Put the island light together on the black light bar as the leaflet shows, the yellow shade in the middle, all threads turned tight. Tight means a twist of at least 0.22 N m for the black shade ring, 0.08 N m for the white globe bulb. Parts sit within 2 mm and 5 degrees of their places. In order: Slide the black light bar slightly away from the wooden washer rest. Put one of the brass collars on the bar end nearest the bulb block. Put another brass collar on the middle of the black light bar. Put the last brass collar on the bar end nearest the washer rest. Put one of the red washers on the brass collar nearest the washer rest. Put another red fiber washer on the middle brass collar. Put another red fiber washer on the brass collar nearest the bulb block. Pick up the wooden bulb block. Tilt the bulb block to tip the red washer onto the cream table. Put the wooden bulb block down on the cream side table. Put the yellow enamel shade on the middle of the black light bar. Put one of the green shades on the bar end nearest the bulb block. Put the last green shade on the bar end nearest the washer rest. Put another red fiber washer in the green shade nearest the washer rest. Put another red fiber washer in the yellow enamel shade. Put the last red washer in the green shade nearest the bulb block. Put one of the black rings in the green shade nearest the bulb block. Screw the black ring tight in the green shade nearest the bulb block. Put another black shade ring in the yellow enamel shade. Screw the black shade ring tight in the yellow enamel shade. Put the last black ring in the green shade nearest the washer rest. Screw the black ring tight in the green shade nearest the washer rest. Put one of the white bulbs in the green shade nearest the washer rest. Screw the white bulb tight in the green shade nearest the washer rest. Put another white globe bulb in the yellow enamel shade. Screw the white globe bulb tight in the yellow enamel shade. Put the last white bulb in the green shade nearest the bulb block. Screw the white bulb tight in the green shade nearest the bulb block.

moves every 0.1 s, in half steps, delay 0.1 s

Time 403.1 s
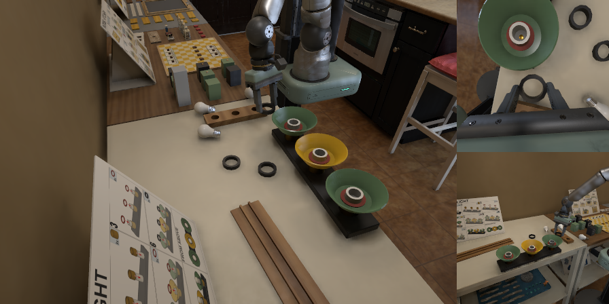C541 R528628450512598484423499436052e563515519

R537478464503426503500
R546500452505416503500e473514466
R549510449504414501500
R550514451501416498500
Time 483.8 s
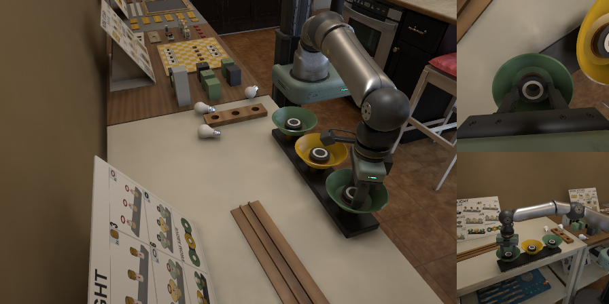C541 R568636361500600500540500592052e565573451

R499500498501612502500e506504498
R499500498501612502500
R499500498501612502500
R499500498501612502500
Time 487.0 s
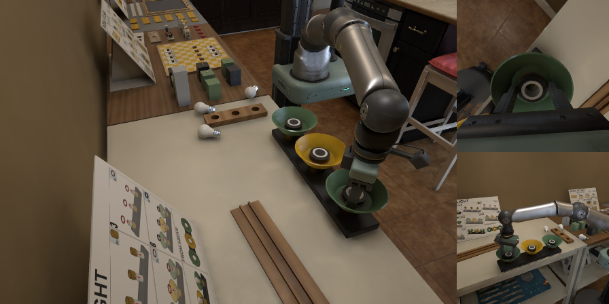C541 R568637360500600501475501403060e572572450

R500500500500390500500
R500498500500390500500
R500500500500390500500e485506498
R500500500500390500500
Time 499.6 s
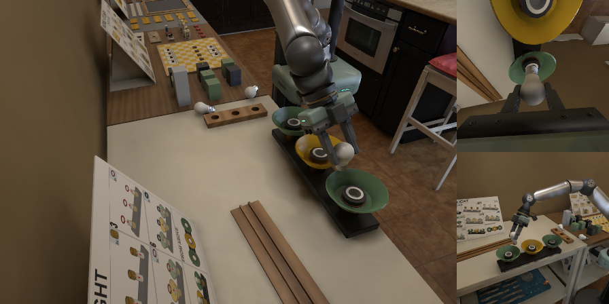C541 R565614363538581456586487550043e537550476

R519540480488482514500
R501528496494492508500
hold
hold
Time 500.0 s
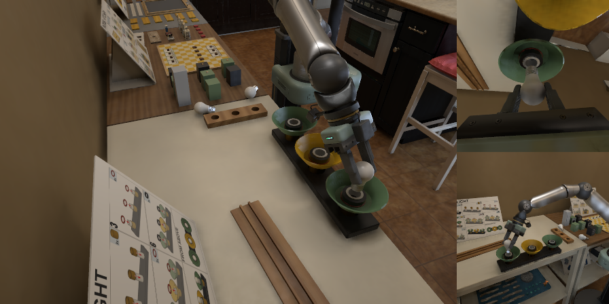C541 R570620359535581453579500561043e538553474

R498500501500500500500
hold
R498506501
R498510501
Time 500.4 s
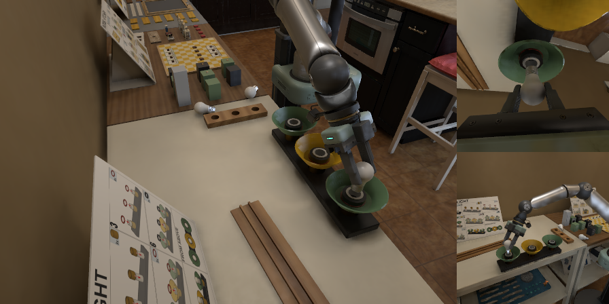C541 R569620359535581453579501561043e537553474

R498512501
R498512501
R498512501
R500510500
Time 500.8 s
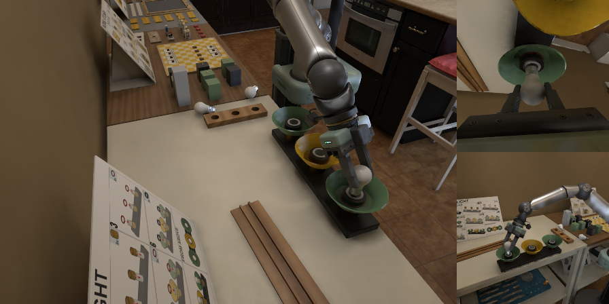C541 R569623359535581453579500561043e537554473

R500510500
R500512500
R500512500
R498510501
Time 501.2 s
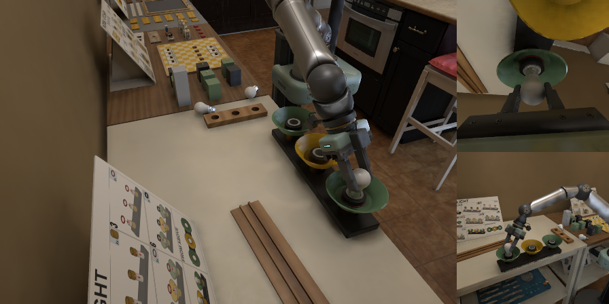C541 R569626359535581453579500561043e536555473

hold
R498504501
hold
hold
R500500500
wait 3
R500500500500500500521
hold
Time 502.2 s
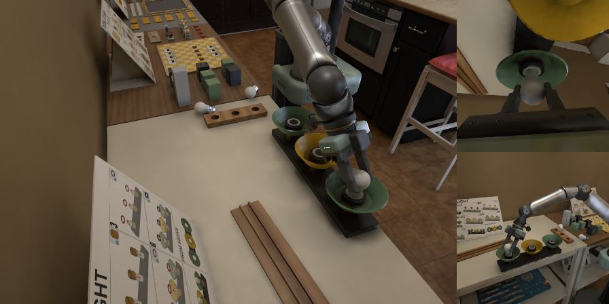C541 R569626359535581453579500561043e536555473

hold
hold
R500500500501498502500
R498502501500486513500
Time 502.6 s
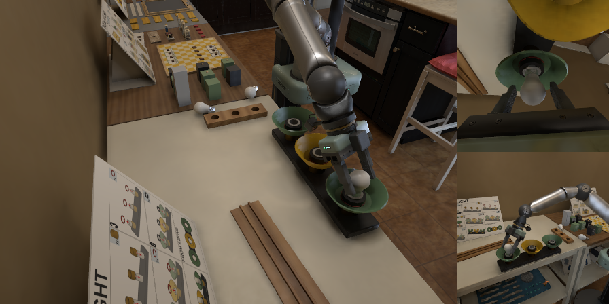C541 R569626359535581454579501561064e537555473

R496504501501470525500
R499504502504458534500
R499502502505450538500
R499500502505444538500
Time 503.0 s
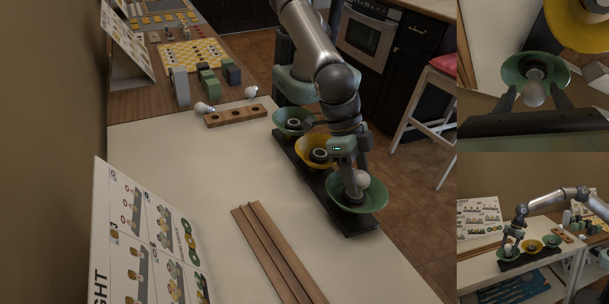C541 R569627359527590465555515582064e541557468

R497502503507440538500
R499502502511438536500
R499500502514438533500
R499502502516440531500
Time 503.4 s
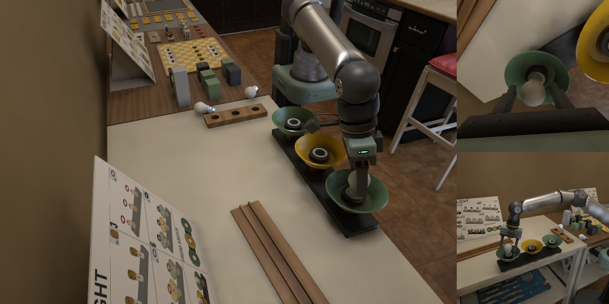C541 R568627360514598483505516599064e550563460

R499502502516442526500
R499500502517446520500
R499500502515454514500
R499500502509474510500
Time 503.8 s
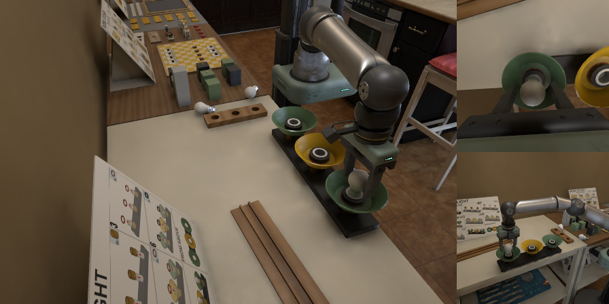C541 R568627361502600498463502593064e561573452

hold
R500500500
R500500500500500500500
hold
R500500500500500500476
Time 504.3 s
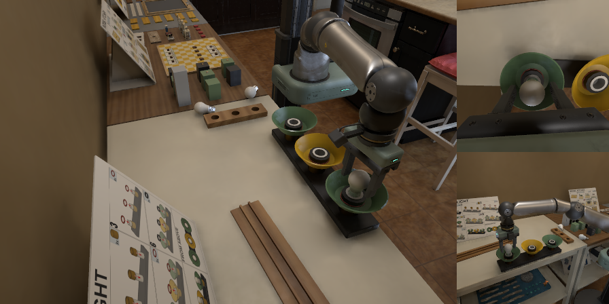C541 R567627361500600500460500592064e563574451

hold
hold
hold
R500500500500506500500
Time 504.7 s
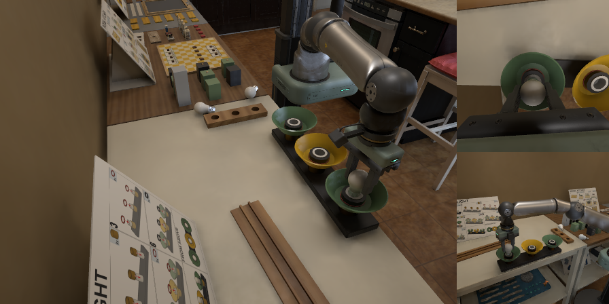C541 R568627361500600500460500592043e563574451

R500500500500542500495
R500500500500582500500
R500502500500600500500
R502502501500604500500
